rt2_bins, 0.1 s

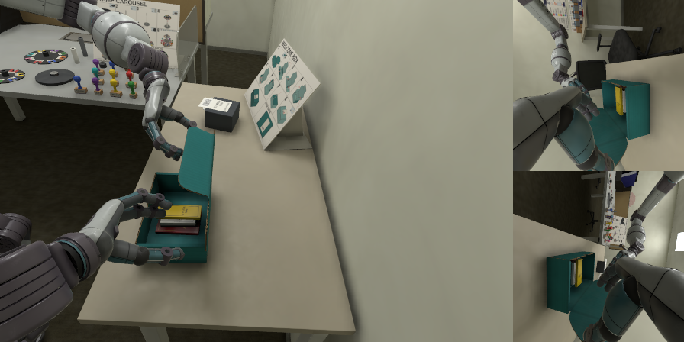R 721 -160 915, 76 38 -54, -44 90 1, 90, tips 21 3 153, 30 113 155, 6 113 154. L 711 127 916, 79 -30 -53, 35 94 0, 91, tips 21 -2 153, 29 -113 155, 5 -113 155. Base. Camera 840 -487 1384, 9 74 -67, 99 -2 11

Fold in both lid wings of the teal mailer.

0 136 129 128 128 128 128 62 128 128 128 128 128 128 128 128 128 136 128 128 128 128 128 61 128 128 128 128 128 128 128 128 128 128 128 128
